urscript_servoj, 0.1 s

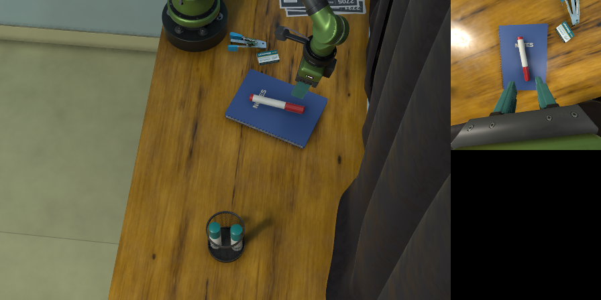R joints -23 22 -19 103 -21 78 -52, 369 30 128, -17 -12 -98, -57 82 0, 40. Camera 991 -639 1487, -39 28 -88, 62 78 -2
servoj([-0.4036, 0.3886, -0.3253, 1.8026, -0.3644, 1.3549, -0.9091])
rq_move(145)

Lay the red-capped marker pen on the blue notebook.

halt
